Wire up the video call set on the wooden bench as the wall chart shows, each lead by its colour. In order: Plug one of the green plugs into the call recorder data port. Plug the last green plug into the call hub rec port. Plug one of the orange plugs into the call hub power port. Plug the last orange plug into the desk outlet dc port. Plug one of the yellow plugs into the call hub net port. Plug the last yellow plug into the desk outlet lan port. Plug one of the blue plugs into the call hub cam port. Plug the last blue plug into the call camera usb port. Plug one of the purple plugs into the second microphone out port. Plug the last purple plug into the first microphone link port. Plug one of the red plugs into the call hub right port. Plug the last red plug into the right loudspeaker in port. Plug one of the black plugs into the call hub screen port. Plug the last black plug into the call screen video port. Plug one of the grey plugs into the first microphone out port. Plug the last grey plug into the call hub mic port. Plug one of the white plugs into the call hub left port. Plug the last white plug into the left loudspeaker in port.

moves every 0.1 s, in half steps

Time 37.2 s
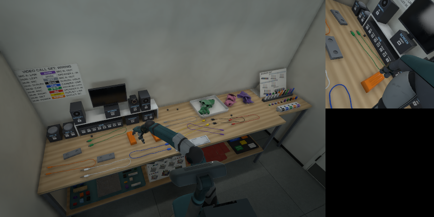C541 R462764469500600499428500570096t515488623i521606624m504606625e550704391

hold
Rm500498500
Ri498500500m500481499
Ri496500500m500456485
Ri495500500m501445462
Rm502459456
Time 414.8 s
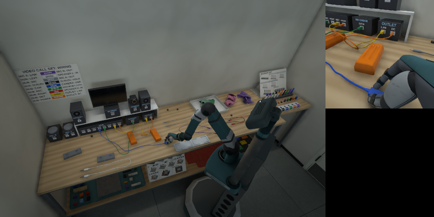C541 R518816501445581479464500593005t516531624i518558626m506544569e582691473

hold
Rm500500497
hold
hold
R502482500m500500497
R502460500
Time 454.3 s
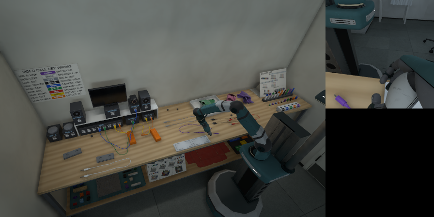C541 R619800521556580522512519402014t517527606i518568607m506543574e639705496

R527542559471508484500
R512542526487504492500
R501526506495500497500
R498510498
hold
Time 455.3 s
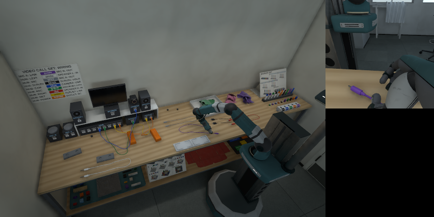C541 R628810531564577504506500400014t517527606i518568607m506543574e638719506

R567524500500514500500
R564526498502514500500
R546526497500510500500
R528526498500506500500
R512528500
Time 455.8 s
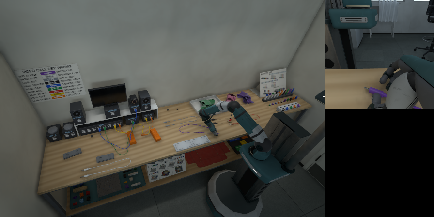C541 R640817531564577498497500400014t517527606i518568607m506543574e645717511

R502526500
R498516500
hold
hold
Rt500505500i500496501
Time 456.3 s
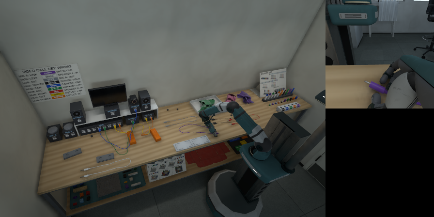C541 R641820531564577498496500400014t517527606i518567607m506544574e644719512

R500502500
Ri500495500
Ri500495500
Rt500501500i500495500
Rt500501500i501495500
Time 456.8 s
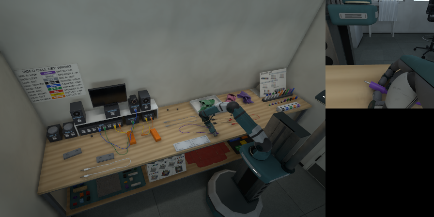C541 R641820531564577498496500400006t518532606i518561608m506543574e644719512

Rt500503500i501495500
Rt500503500i501495500
Rt500504500i500499500
Rt500501499i500498499
Rt500504497i500495497m500500498
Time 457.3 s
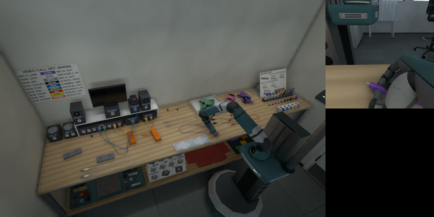C541 R641820531564577498496500400002t518534607i519557608m506543574e644719512

Rt500507496i501492495m500500497
Rt501507496m500500497
Rt500506498i501494498m500500497
Rt501504499i501496499m500500497
Rt500503499m500500497
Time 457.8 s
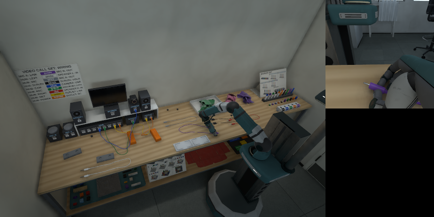C541 R641820531564577498496500400001t518534606i519556608m506544569e644719512

Rt501504498m500500497
R500498498t500503499m500500497
R500480498m500500497
R500460500
R500454500m500501498
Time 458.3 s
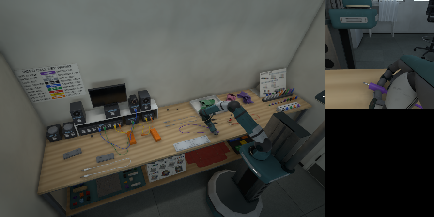C541 R641815531564577498496500400001t518534606i519556608m506544565e645716511

R500458500
R500474500
hold
hold
R500500500
R500494500502502498500
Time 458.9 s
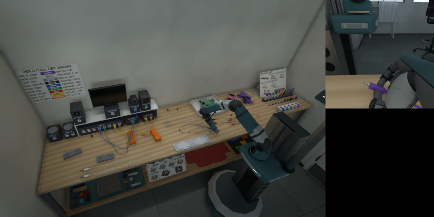C541 R641810531564577498496500400002t518534607i519556608m506545564e646713509

R502470502511510494500t501504498
R503444504523518492500
R505424503533526489500m500500499
R505414505535532489500t501505497i501494497
R505416507535534489500t501506497
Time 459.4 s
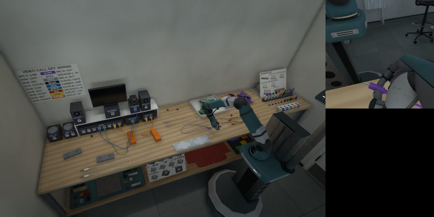C541 R641795532570572502479522405001t518534606i519556608m506545563e652701503

R507424507535536489500t501507497i501493496
R507436507532538487500t501508496i501492495
R507446507530540487500t501509496i501491495
R507456507529540490500
R507464507529540490500i502491495
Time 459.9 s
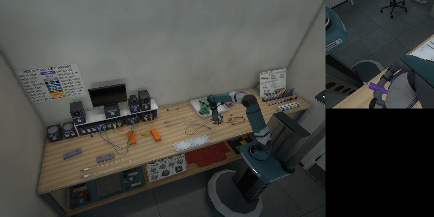C541 R644779534577564496453552428001t518534606i519556608m506545563e661689495

R507470509527542492500t501509495
R507472509527542492500t501506497i501494497
R507476509525542492500t501505498i501495497
R507478509525544492500t500503499i500496498
R509482509523544494500
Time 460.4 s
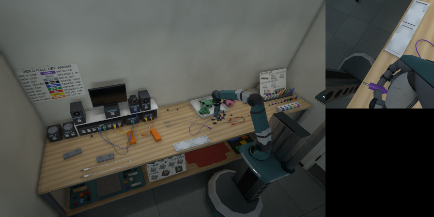C541 R646771535577561481437569465001t518534606i519556608m506545563e667684491

R509484509523544494500t501504498
R509486509523546494500
R509488509522546497500
R509490507520546497500
R509490507520546497500
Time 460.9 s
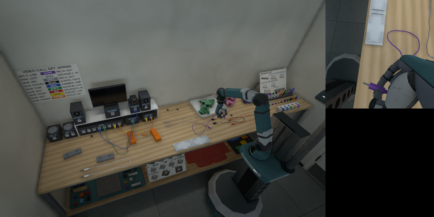C541 R648768537569563464434575504001t518534606i519556608m506545563e673680486

R509490507520546499500
R509488509520546499500
R509488509518548499500
R509490507518548501500
R509490507518548501500
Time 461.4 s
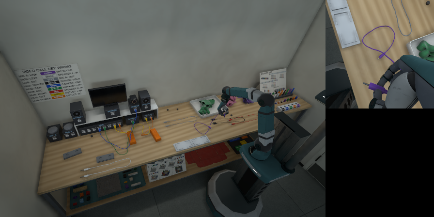C541 R650766538548571448447570547001t518534606i519556608m506545563e678676480

R509488507517548504500
R509490507517548504500
R509490507515548504500
R509490507515546506500
R509490507515546506500
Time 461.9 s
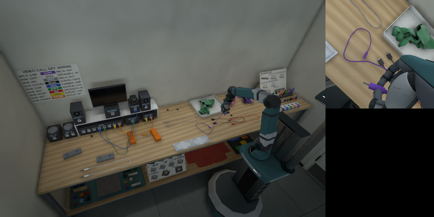C541 R651764540523579443470561573001t518534606i519556608m506545563e684673472

R509490507515546508500
R509490505513540508500
R507494503507524505500
R502498502502510502500
hold
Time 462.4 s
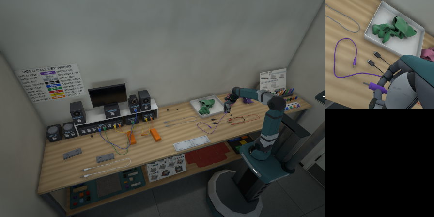C541 R652762541501585448493552585001t518534606i519556608m506545563e687672466

hold
hold
hold
hold
B502500500
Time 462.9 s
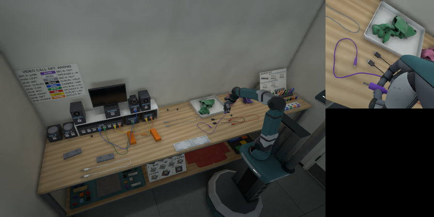C541 R652762541501585448493552585001t518534606i519556608m506545563e687672466

B506500500
B511500500
B515500500
B519500500
B523500500
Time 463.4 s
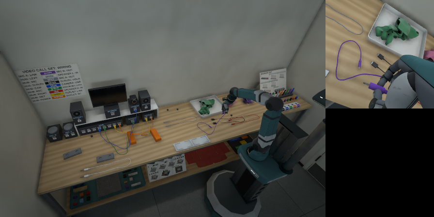C541 R647762540501585448493552585001t518534606i519556608m506545563e681672464

B527500501
B531500501
B535500501
B539500500
B542500500
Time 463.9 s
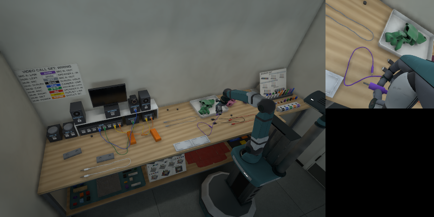C541 R630762534501585448493552585001t518534606i519556608m506545563e664672459

B546500501
B549500501
B553500501
B555500501
B558500501
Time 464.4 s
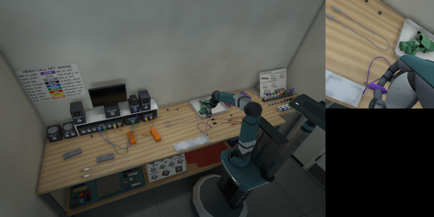C541 R607762526501585448493552585001t518534606i519556608m506545563e639672450

B560500501
B563500501
B565500501
B568500501
Rt500504498i501495497 B570500501
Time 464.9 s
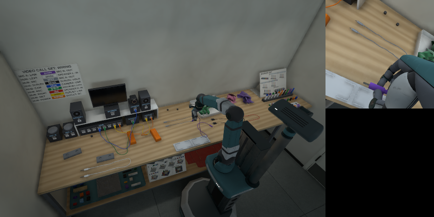C541 R572762514501585448492552585001t518534606i519556608m506545563e607672439

B572500501
B573500501
B574500501
B576500501
B576500501
